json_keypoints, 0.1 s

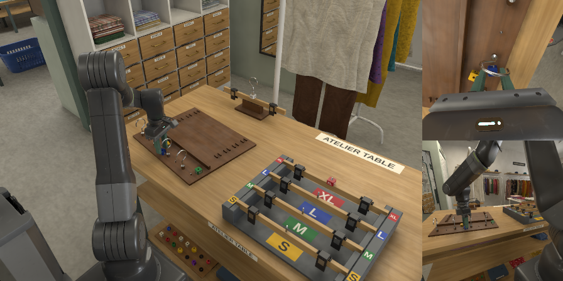R 462 289 38, 0 0 -100, -98 -19 0, 32. Base. Camera -177 -564 834, 59 54 -59, 65 -76 -5
{"arm": {"points": [462.6, 289.7, 157.9, 487.8, 294.0, 37.8, 436.5, 284.2, 38.0]}, "base": [0.0, 0.0, 0.000]}

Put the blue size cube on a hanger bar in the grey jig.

{"arm": {"points": [462.4, 289.1, 149.7, 487.7, 293.6, 29.6, 436.4, 283.8, 29.8]}}
